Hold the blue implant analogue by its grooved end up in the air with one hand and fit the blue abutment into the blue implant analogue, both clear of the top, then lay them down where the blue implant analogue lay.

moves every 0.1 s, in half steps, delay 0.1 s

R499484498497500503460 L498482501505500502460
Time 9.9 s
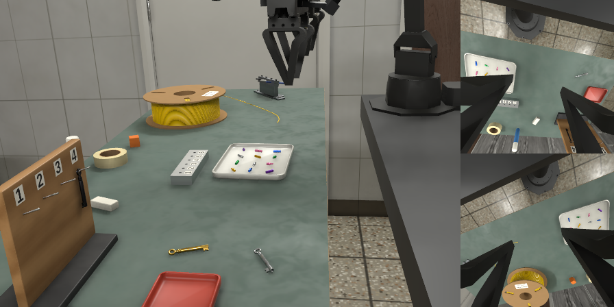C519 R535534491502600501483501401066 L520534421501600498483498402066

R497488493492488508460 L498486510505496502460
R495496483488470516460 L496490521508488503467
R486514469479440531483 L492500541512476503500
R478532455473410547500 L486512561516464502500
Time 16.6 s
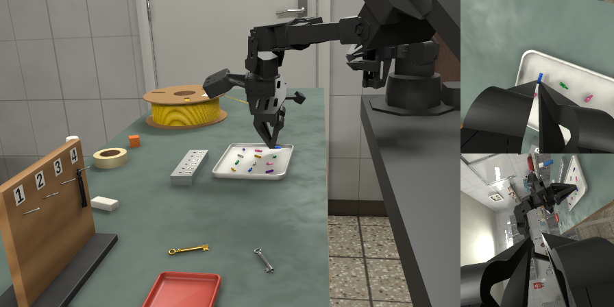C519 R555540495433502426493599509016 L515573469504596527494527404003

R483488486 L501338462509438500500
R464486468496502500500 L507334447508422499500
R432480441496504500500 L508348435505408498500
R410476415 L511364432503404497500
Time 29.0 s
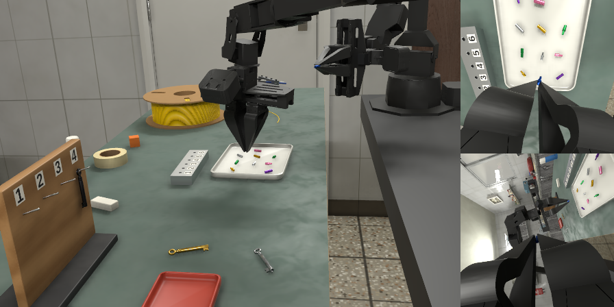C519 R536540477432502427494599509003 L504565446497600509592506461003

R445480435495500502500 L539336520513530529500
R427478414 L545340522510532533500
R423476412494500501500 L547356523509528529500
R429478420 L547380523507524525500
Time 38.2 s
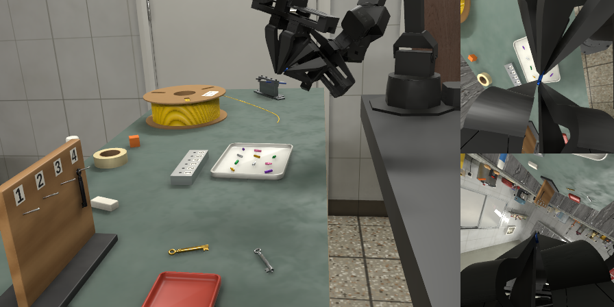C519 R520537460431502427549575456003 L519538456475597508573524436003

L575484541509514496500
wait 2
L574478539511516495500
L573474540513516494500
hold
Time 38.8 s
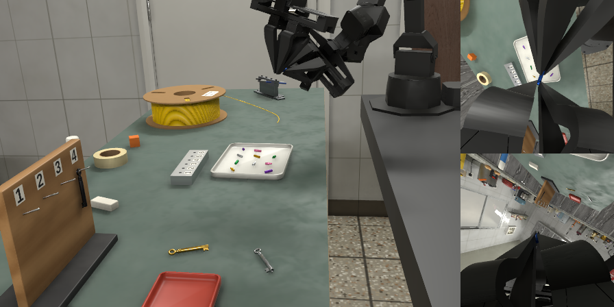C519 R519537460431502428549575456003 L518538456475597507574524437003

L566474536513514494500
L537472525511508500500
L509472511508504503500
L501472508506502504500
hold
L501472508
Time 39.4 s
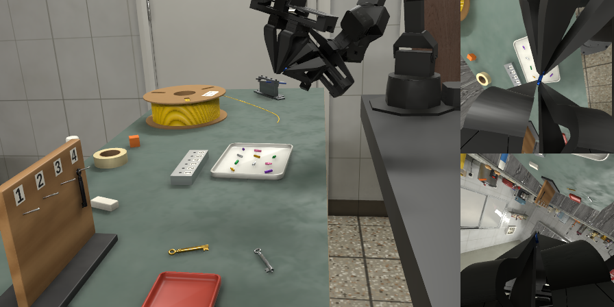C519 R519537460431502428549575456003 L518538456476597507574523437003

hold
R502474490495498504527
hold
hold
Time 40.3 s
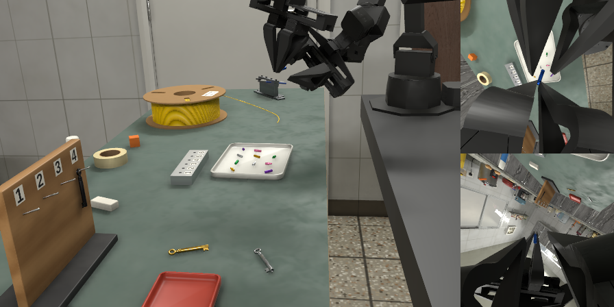C519 R519537460431502428548576457030 L518537457476597507574524437003

R574478579543498557500 L479486503510500502500
R586486591553498564500 L472530517509496500500
R589492592553498566500 L470578531507494497500
R585492583548498559500 L478606545506494495500
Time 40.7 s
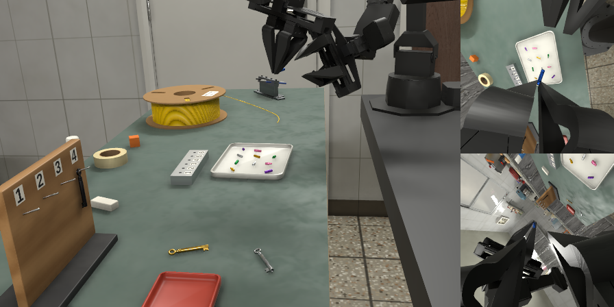C519 R529538470431502427526594478030 L517539458475596510574525437003

R576492567540498550500 L492616550504496494500
R557490549527498536500 L502608545505496496500
R539490533515498524500 L507596536505496496500
R520490520506500513500 L510578528
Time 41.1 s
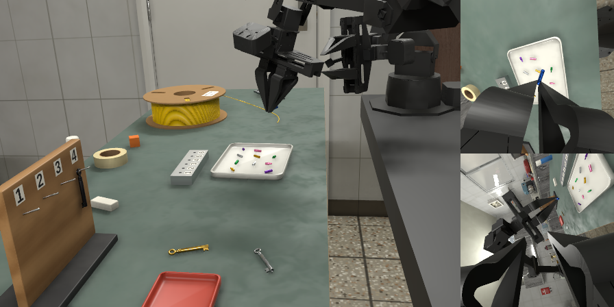C519 R541539482432503427498600505030 L515559464479597509577522440003

R507488510 L512568517505498498500
L509546509
L502526504
L499508503
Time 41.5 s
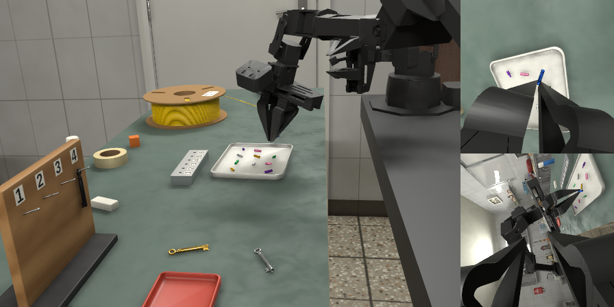C519 R543540484432503427495599509030 L515572466480598510578522441003

L497496503503498503500
hold
hold
hold
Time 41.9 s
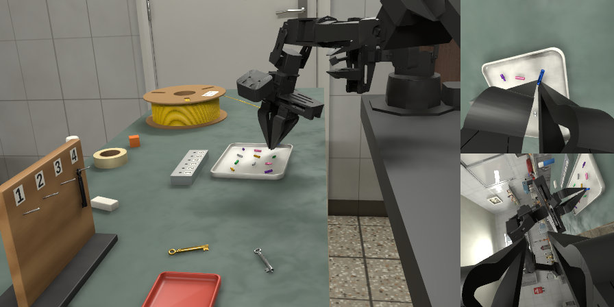C519 R543540484432503427495599509030 L515575466480597510578522442003

L500488504
L500496504
L499506503
hold
L499500503
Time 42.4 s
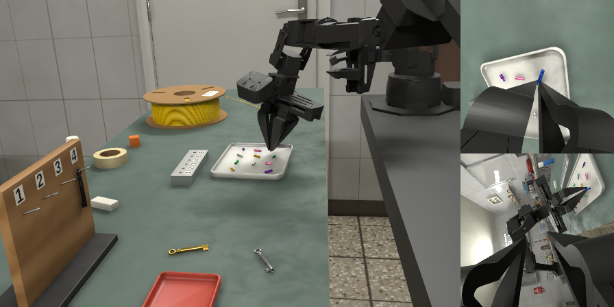C519 R543540484432503427495599509030 L515576466480597510578522442003

hold
hold
L499492503503500501510
L499492503503500501506
hold
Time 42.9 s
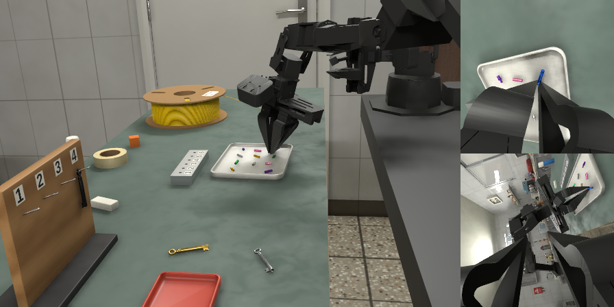C519 R543540484432503427495599509030 L515577466480597510578522442003

hold
L500470504505500502505
L495428509511500504500
L495388504513500505500
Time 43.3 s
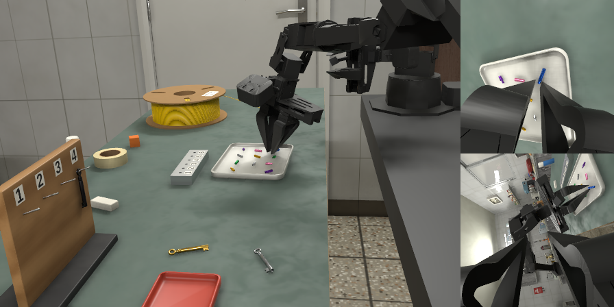C519 R543540484432503427495599509030 L515577466479597511578523442010

L499350494515498504500
L499328487516496506521
L502336479513496505500
L501368478508496503500
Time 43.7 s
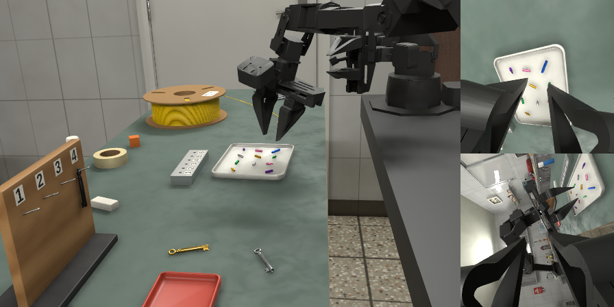C519 R543540484432503427495599509030 L516566465479597511578524443034

L501396482
L498418490
hold
L494440501
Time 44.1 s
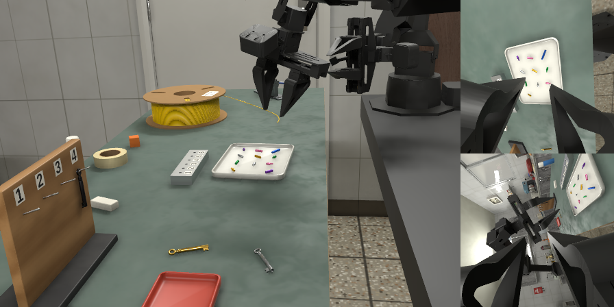C519 R543540484432503427495599509030 L517556461479597510579523444034

hold
hold
hold
hold
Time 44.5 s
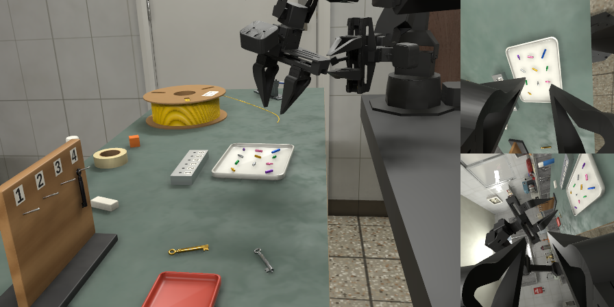C519 R543540484432503427495599509030 L517555461479597510579523444034

hold
hold
hold
hold
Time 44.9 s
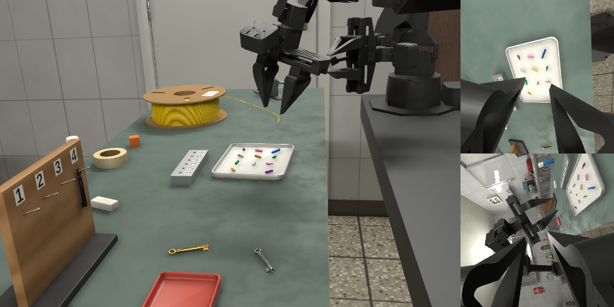C519 R543540484432503427495599509030 L517555461479597510579523444034

done
